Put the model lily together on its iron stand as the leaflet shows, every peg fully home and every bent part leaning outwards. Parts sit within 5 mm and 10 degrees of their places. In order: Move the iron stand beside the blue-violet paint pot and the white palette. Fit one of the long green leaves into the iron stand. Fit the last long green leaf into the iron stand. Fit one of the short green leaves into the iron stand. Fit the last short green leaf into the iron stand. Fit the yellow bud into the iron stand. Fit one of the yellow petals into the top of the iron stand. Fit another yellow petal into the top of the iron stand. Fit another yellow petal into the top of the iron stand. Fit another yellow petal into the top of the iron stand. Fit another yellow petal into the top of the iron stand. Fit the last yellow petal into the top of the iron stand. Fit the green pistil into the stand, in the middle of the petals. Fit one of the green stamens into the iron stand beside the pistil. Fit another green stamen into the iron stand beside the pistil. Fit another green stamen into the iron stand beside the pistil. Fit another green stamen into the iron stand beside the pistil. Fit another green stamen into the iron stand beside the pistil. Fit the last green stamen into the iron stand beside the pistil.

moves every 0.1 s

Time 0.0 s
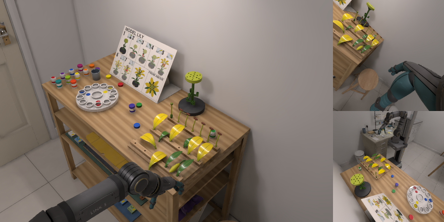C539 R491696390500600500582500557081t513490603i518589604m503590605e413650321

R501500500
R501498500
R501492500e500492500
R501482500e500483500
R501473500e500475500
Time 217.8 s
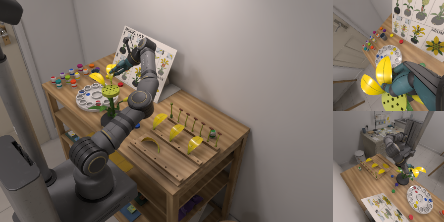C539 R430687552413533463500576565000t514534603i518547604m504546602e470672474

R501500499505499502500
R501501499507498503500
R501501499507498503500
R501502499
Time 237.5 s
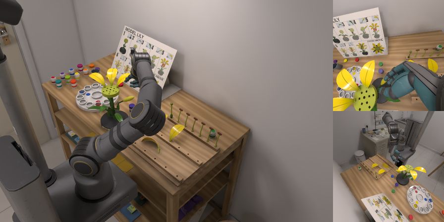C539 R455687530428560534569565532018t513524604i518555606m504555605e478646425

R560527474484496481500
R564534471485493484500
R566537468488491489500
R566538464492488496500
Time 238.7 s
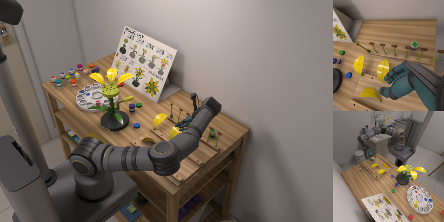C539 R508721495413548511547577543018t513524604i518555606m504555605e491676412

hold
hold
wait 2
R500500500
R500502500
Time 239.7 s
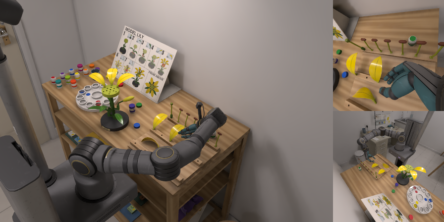C539 R510729493411544512544578543018t513524604i518555606m504555605e492682412

R493527508
R488519512
R486510514
R485504514
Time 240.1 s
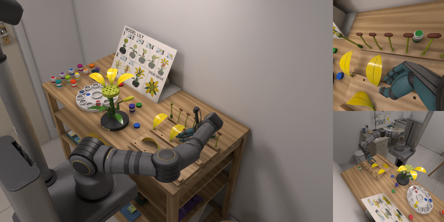C539 R507736496411544512544578543018t513524604i518555606m504555605e492685413

R486501513
R488500512
R490500511
R492500509
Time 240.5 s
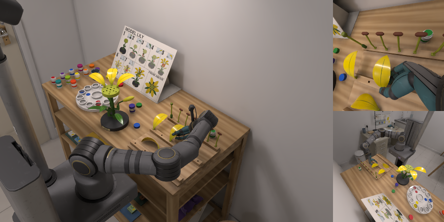C539 R503736500411544512545578543018t513524604i518555606m504555605e493685414

R494500506
hold
hold
hold
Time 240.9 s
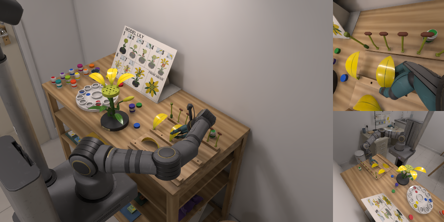C539 R502736501411544512545578543018t513524604i518555606m504555605e493685415

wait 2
Rt500505500i500497500m500496500
Rt501512497i501493498m500493497
Rt501512497i501493498m500493497
Rt501512497i500493498m500493497
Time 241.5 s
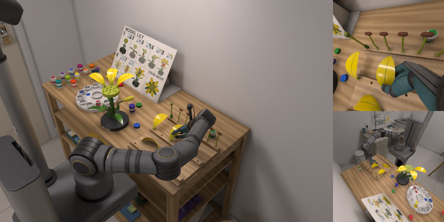C539 R502736501411544512545578543002t514533603i519548604m504548603e493685415

Rt501511496i499493497m500494496
Rt501512495i499493497m500494496
hold
hold
Rm501495498
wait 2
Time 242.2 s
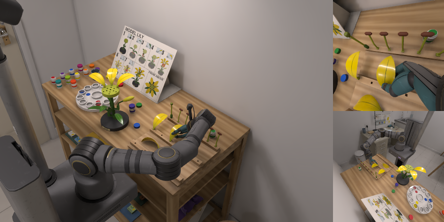C539 R502736501411544512545578543000t513535603i518547604m504547602e493685415

R500491500501500498500e499492497
R499482500502500496500e498486494
R497472501500501496500e497479495
R494467503497502496500
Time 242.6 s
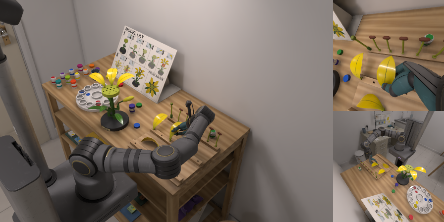C539 R501731501413547513547576544000t514535602i518548604m504546602e492682414

R490463508491505495500
R484462514486509492500
R478462520481513489500
R474462523479516485500
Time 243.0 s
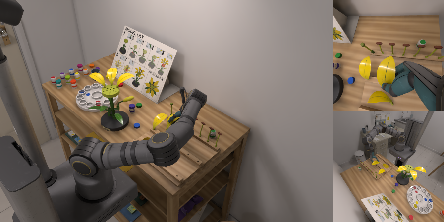C539 R497720506418556513557577527000t514535602i518548604m504546602e490670417

R471462524479518482500
R468462524481519479500
R465462523485520476500
R463461522489519474500
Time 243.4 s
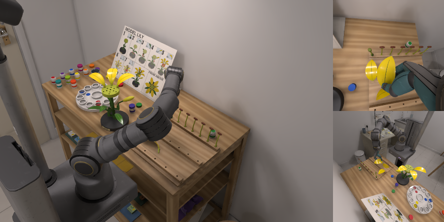C539 R488709513436575515576565498000t514535602i518548604m504546602e483653426

R460462519493519473500
R457462517497518473500
R453463515502517474500
R451464513507517476500
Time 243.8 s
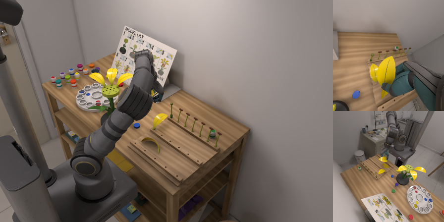C539 R475697519464591522589540480000t514535602i518548604m504546602e469638433

R449467512513517480500
R449470511517518484500
R451475511522519491500
R454479511524520498500
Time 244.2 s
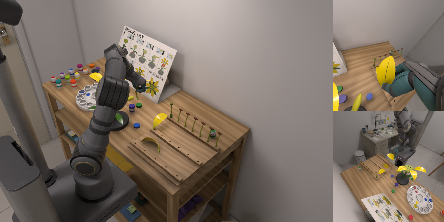C539 R460688524486589544590530468000t514535602i518548604m504546602e453628433

R459484511526520504500
R464487510527520510500
R467489510526519514500
R471491509525518517500
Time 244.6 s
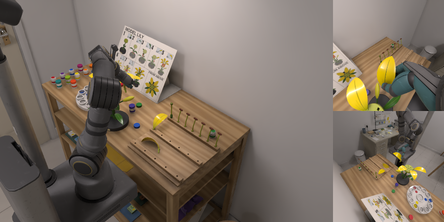C539 R448683528491572569579548461000t514535602i518548604m504546602e448626430

R474493508523517518500
R477497507520516518500
R481502505516513516500
R487507503512510513500e498498496
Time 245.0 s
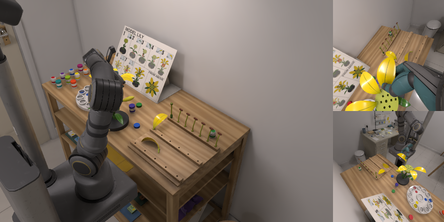C539 R441682531493554584562569462000t514535602i518548604m504546602e450626428

R492513502
R496516501504503505500
R499513500
hold
